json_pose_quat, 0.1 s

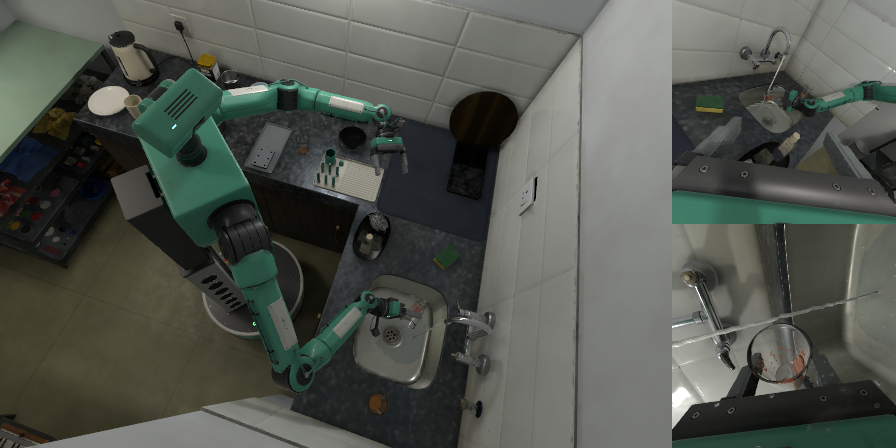R 496 -630 901, 72 -60 -35, -27 23 -94, 59. L 648 -172 1174, -32 -88 -35, -93 22 30, 110. Base. Camera 79 -659 2223, 24 35 -91, 86 -51 4
{"right": {"position": [0.496, -0.630, 0.901], "rotation": [0.241, -0.345, 0.746, -0.517], "gripper": 0.059}, "left": {"position": [0.648, -0.172, 1.174], "rotation": [0.513, 0.574, -0.587, 0.250], "gripper": 0.110}, "base": [0.000, 0.000, 0.000]}

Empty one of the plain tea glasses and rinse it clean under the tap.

{"right": {"position": [0.497, -0.632, 0.902], "rotation": [0.314, -0.237, 0.766, -0.509], "gripper": 0.050}}
